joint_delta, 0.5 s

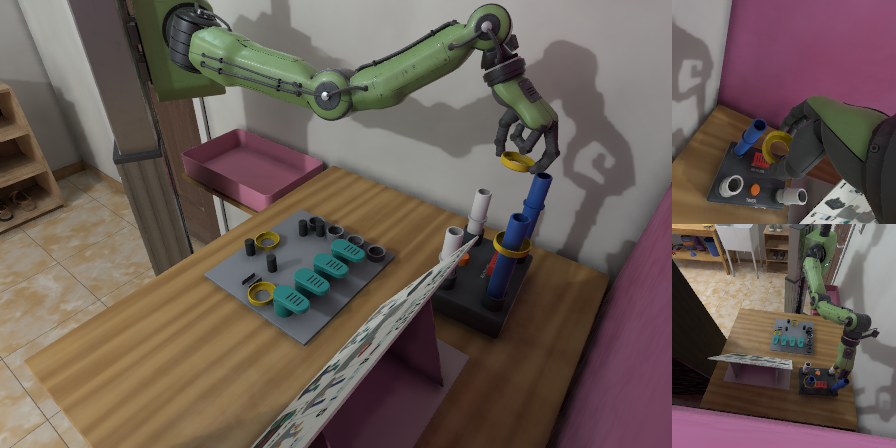R joints 69 47 49 -93 27, 550 -656 300, 0 3 -100, 37 -93 -3, 52, tips 16 12 124, 24 79 125, 7 79 125, -10 43 55. Torso joints 674. Base. Camera 13 -1159 662, 28 74 -61, 94 -35 0

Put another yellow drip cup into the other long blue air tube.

R588477328679479485t501514498i499492499m500494499r500500500 B500500500
